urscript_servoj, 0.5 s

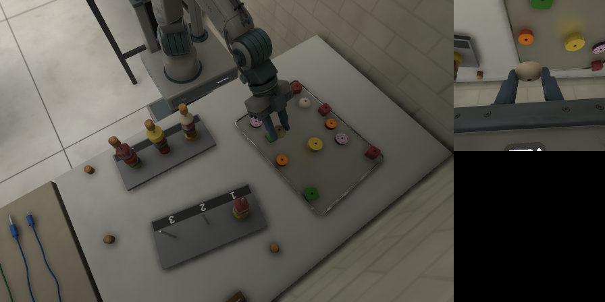R joints 20 7 28 108 -6 28 3, 604 62 133, 59 8 -80, -14 99 0, 34. Torso joints 351. Base. Camera 804 -213 712, -35 20 -92, 51 86 -1
servoj([0.3496, 0.1285, 0.4955, 1.8916, -0.1056, 0.4967, 0.0589])
rq_move(177)
set_torso([0.351])
set_base([0.000, 0.000, 0.0000])

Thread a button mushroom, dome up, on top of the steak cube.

servoj([0.4396, 0.2415, 0.4641, 1.6021, -0.1935, 0.6809, 0.1362])
rq_move(178)
set_base([0.000, 0.000, -0.0001])
